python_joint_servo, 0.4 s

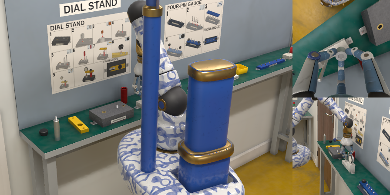R joints -15 32 -37 106 25 51 -77, 496 -101 72, 0 1 -100, 73 68 0, 25, tips 0 -21 146, 18 10 147, -17 10 146. Torso joints 474. Base. Camera -1149 717 895, 81 -41 -42, -44 -90 2
arm.servo_j([-0.269, 0.558, -0.645, 1.845, 0.431, 0.888, -1.336])
arm.gripper.move(0.025)
arm.move_thumb(0.000, -0.021, 0.146)
arm.move_index(0.018, 0.010, 0.147)
arm.move_middle(-0.017, 0.010, 0.146)
torso.move(0.474)
base.move(0.000, 0.000, 0.000)

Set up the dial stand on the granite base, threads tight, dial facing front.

arm.servo_j([-0.524, 0.408, -0.716, 1.930, 0.340, 0.930, -1.113])
arm.gripper.move(0.010)
arm.move_thumb(0.000, -0.008, 0.140)
arm.move_index(0.002, 0.001, 0.138)
arm.move_middle(-0.002, 0.001, 0.138)
